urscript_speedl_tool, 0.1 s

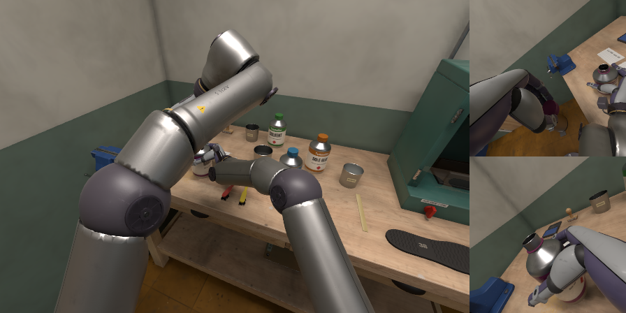R -151 490 689, -90 34 28, 30 0 95, 106, tips 17 -12 136, 28 114 137, 6 116 138, -18 116 134. L -114 293 466, -1 100 0, 95 1 -30, 29, tips 16 -27 137, 24 -73 138, 5 -73 138, -13 -67 134. Camera 580, 0 59 81, 100 0 0

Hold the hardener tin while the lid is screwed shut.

speedl(in_tool([0.000, 0.000, 0.000, 0.00, 0.00, 0.00]), a=5) # right
rq_move(0) # right
set_thumb([0.000, 0.046, 0.007]) # right
set_index([0.001, -0.021, 0.002]) # right
set_middle([0.000, -0.026, 0.000]) # right
set_ring([-0.002, -0.020, 0.000]) # right
speedl(in_tool([0.000, 0.000, 0.000, 0.00, 0.00, 0.00]), a=5) # left
rq_move(221) # left
set_thumb([0.000, 0.000, 0.000]) # left
set_index([0.000, 0.000, 0.000]) # left
set_middle([0.000, 0.000, 0.000]) # left
set_ring([0.000, 0.000, 0.000]) # left
